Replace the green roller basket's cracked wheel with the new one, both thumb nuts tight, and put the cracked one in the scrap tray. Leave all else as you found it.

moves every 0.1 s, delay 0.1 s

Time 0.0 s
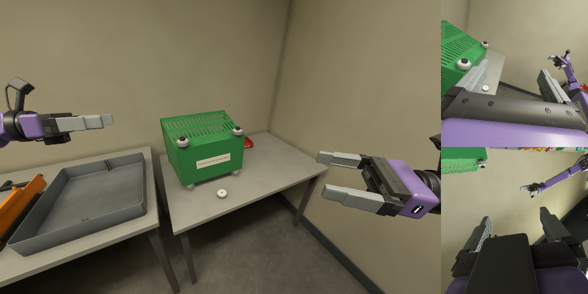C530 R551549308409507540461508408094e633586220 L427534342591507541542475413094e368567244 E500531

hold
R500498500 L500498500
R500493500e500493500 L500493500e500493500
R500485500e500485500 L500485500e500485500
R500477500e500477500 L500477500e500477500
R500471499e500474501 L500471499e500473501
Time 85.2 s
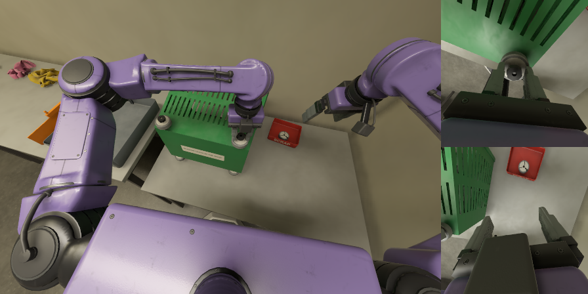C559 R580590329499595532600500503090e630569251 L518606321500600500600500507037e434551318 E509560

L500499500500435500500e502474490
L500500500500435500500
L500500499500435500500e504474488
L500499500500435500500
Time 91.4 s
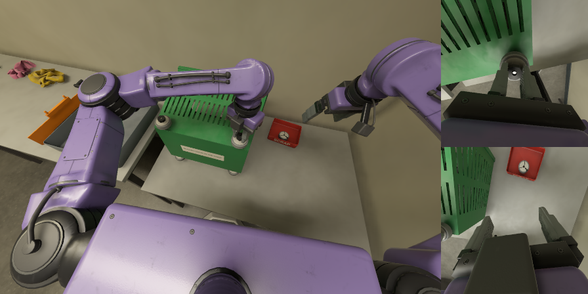C559 R580590329499595532600500503090e630569251 L518606321500600500568500426026e435563320 E509560

L500500500500532500511
L500500500500515500500
hold
hold
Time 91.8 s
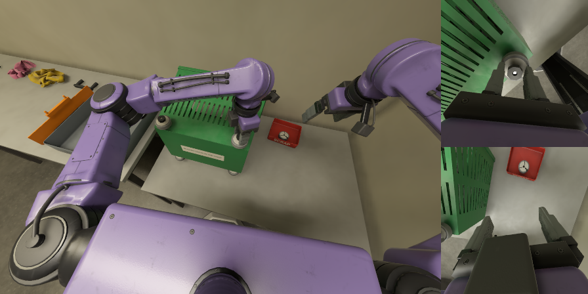C559 R580591329499595532600500503090e630569251 L518606321500600500525500403037e436568321 E509560

L500500499500496500500
L500500499500477500500
L500500500500456500500e496481498
L500499500500441500500
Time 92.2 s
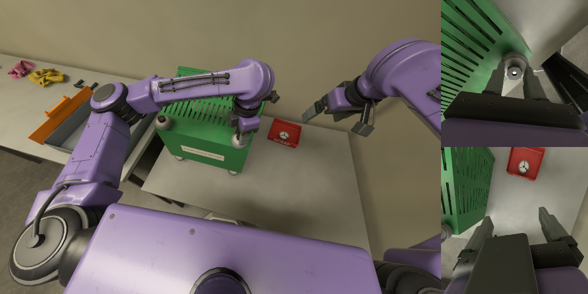C559 R580591329499595532600500503090e631569251 L518606321500600500530500405037e436568321 E509560

L500499500500436500500e498476497
L500499500500435500500
L500500500500435500500
L500501500500435500500e498472493
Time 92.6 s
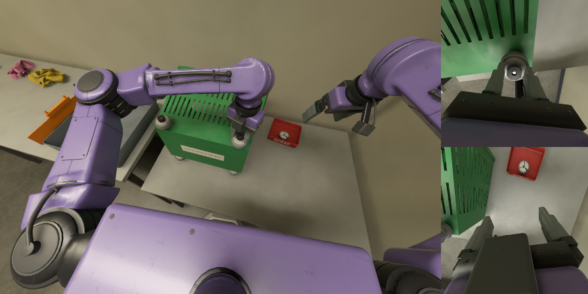C559 R580590329499595532600500503090e630569251 L518606321500600500587500451037e435559319 E509560

L500499500500435500500
L500499500500435500500e500475492
L500499499500435500500
L500500499500435500500e502474490
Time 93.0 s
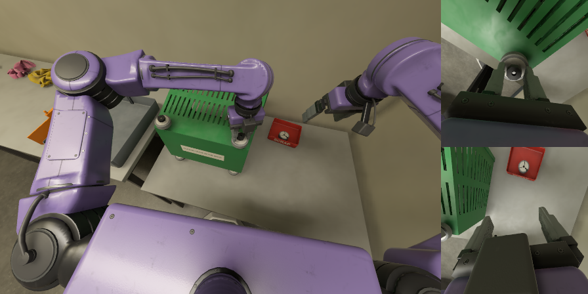C559 R580590329499595532600500503090e630569251 L518606321500600500596500528037e434548317 E509560

L500500500500435500500
L500499500500435500500e504474488
L500499500500436500500
L500500499500436500500e506474486
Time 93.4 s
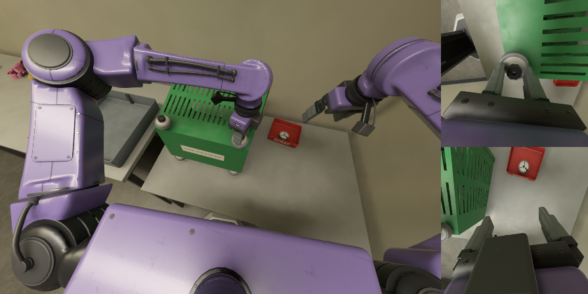C559 R580590329499595532600500503090e630569251 L518606321500600500547500588037e436538313 E509560

L499500500500435500500
L500500500500435500500e509474483
L500499500500435500500
L500499500500435500500e512476481
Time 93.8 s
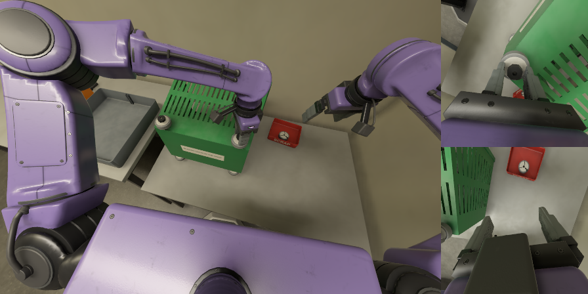C559 R580590329499595532600500503090e630569251 L518606321500600500469500595037e438529307 E509560

L500499500500435500500
L500500500500435500500
L500500500500436500500e516478476
L500500500500436500500
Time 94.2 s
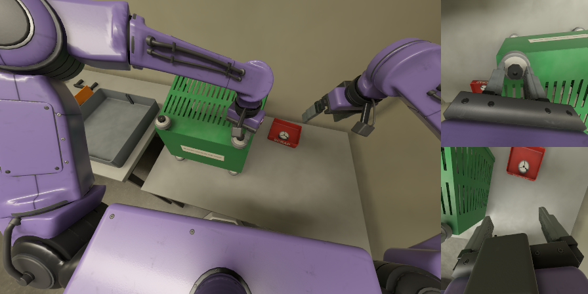C559 R580590329499595532600500503090e631569251 L518606321500600500410500545037e443520299 E509560

L500499500500436499500
L500499500500435500500e519482473
L499500500500435500500
L500500500500435500500
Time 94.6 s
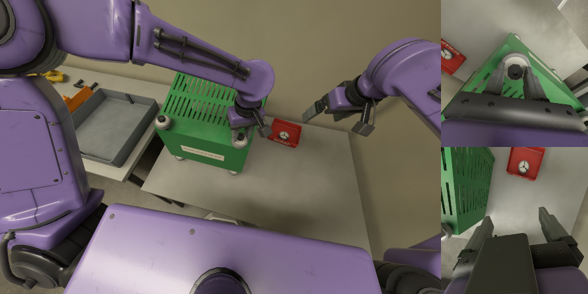C559 R580590329499595532600500503090e630569251 L518606321500600500405500467037e450513290 E509560

L499500500500435500500e523488472
L500499500500435500500
L500500499500436500500
L500500500500436500500e524496473
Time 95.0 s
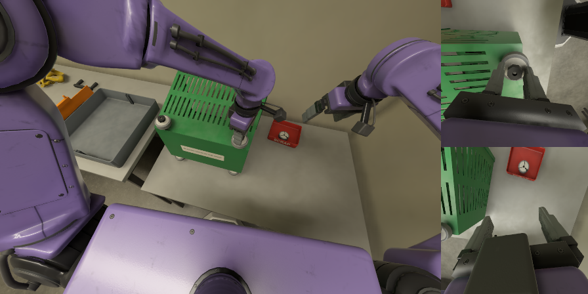C559 R580590329499595532600500503090e630569251 L518606321500600500458500409037e458508280 E509560

L500500500500439500500
L500500500500457500500
hold
hold
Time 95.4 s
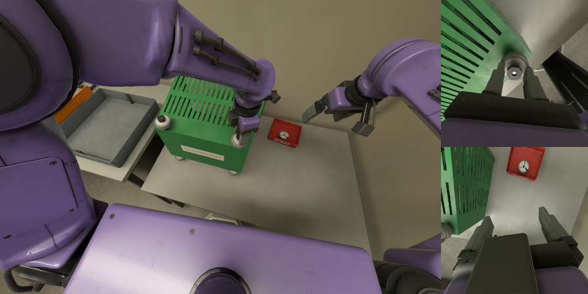C559 R580590329499595532600500503090e630569252 L518606321500600500529500404037e466507271 E509560

L499500500500500500463
hold
hold
hold
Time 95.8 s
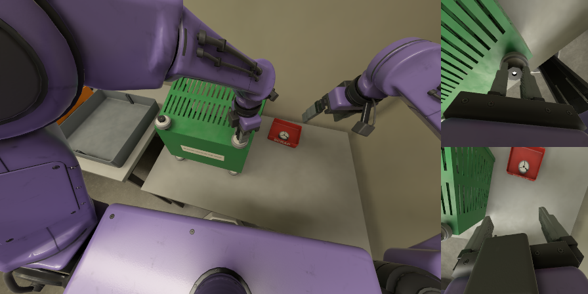C559 R580590329499595532600500503090e630569251 L518606321500600500533500406026e467507271 E509560

hold
hold
L500500500500523500500
L500500500500547500500e481501521
L500500500500565500500
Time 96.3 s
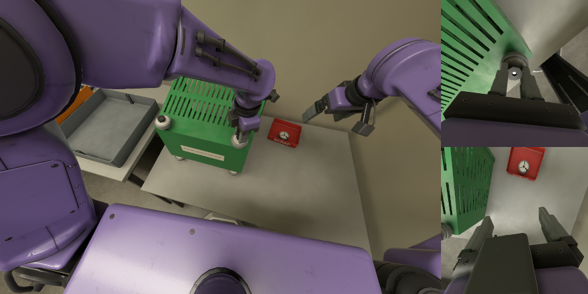C559 R580590329499595532600500503090e630569252 L518606321500600500520500402026e466507271 E509560

L500500500500568500500
L500500500500568500500e473508530
L500500500500568500500
L500500500500568500500
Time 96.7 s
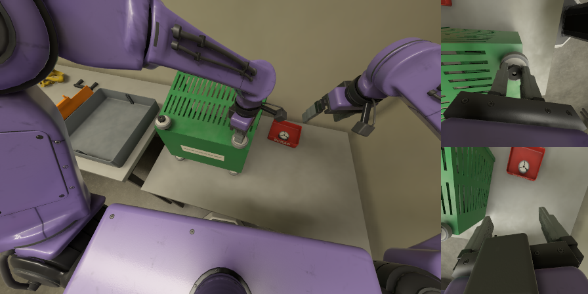C559 R580590329499595532600500503090e630569251 L518606321500600500441500419026e457509281 E509560

L500500501500568499500e475515530
L500500501500568499500
L500500501500568499500e476521531
L500500501500568500500
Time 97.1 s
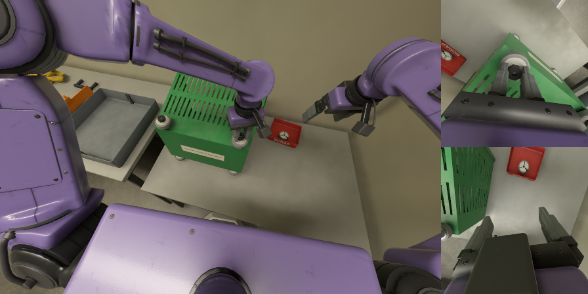C559 R580590329499595532600500503090e630569252 L518606321500600500401500489026e449514292 E509560

L501500501500568500500e480525528
L501500501500568500500
L501500501500568499500e483528525
L501500500500568500500
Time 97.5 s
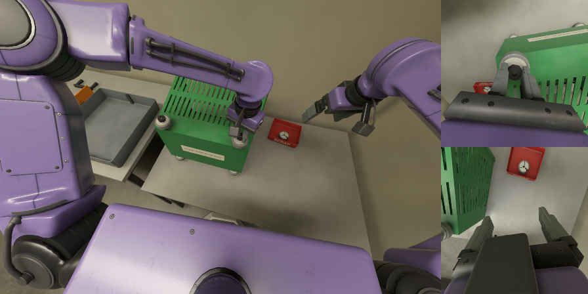C559 R580590329499595532600500503090e631569251 L518606321500600500425499567026e442522301 E509560

L501500500500568500500e487529522
L501500500500568500500
L501500500499569500500e490531519
L501500500500569500500
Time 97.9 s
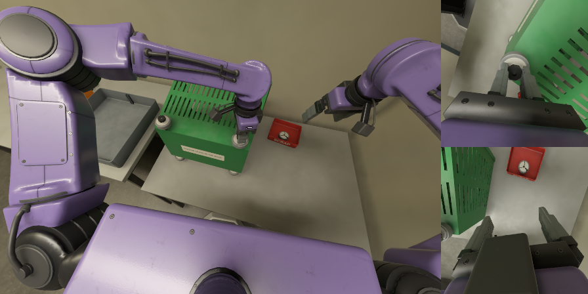C559 R580590329499595532600500503090e631569251 L518606321500600500499500600026e437532309 E509560

L501500500500568500500e494531515
L501500499500568500500
L501500499500568500500e496531513
L501500499500569500500
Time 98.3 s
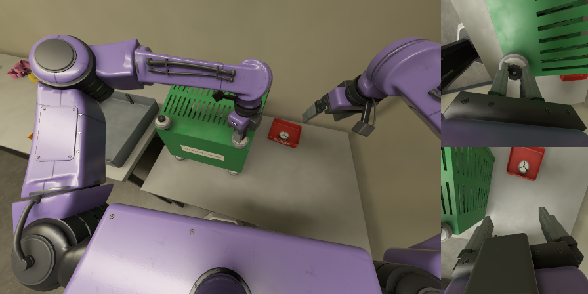C559 R580590329499595532600500503090e631569251 L518606321500600500574500567026e435542314 E509560

L501500499500569500500e498532511
L501500499500569500500
L500500499500568500500e500531508
L500500499500568500500
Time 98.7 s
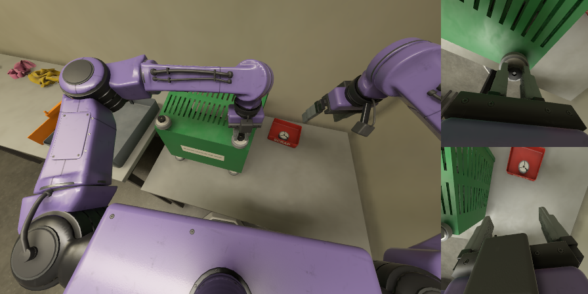C559 R580590329499595532600500503090e630569251 L518606321500600500599500490026e434552318 E509560

L500500499500568500500e501529505
L500500499500568500500e503529504
L500500499500566500500
L500500499500553500500e504523502
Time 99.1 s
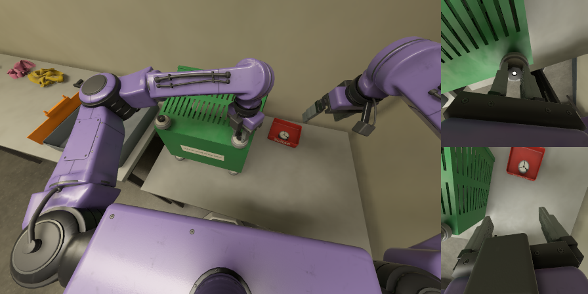C559 R580590329499595532600500503090e630568251 L518605321500600500559500420026e435562320 E509560

L500500499500536500511
L500500500500518500500
hold
hold
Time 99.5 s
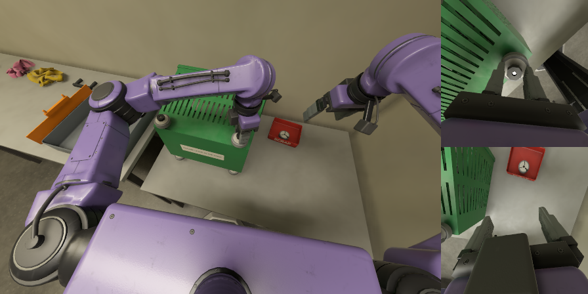C559 R580589329499595532600500503090e630568252 L518604321500600500521500402037e436567321 E509560

L500500500500496500500
L500500499500478500500e500493500
L500500500500456500500
L500500499500441500500
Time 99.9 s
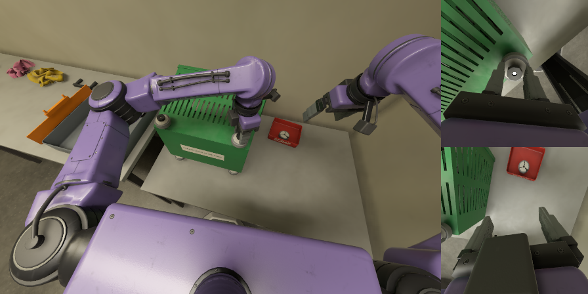C559 R580590329499595532600500503090e630569252 L518605321500600500534500406037e436568320 E509560

L499501500500435500500e494471496
L499499500500435500500
L500499500500434500500e498475495
L500499500500435500500
